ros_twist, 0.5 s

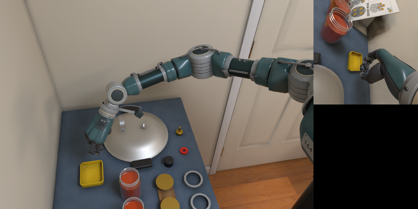R 683 -303 118, 26 -14 -96, 48 88 0, 27, tips 14 25 124, 24 67 125, 6 67 125, -10 43 56, -22 42 51. Base. Camera 584 342 944, -13 -70 -70, -98 18 0

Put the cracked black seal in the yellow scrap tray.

twist: {linear: {x: 0.072, y: 0.049, z: -0.077}, angular: {x: 0.01, y: 0.00, z: -0.04}}
gripper: {position: 0.012}
thumb: {thumb_x: 0.000, thumb_y: 0.000, thumb_z: 0.000}
index: {index_x: 0.000, index_y: 0.000, index_z: 0.000}
middle: {middle_x: 0.000, middle_y: 0.000, middle_z: 0.000}
ring: {ring_x: 0.000, ring_y: 0.000, ring_z: 0.000}
little: {little_x: 0.000, little_y: 0.000, little_z: 0.000}
cmd_vel: {linear: {x: 0.000, y: 0.000}, angular: {z: 0.000}}
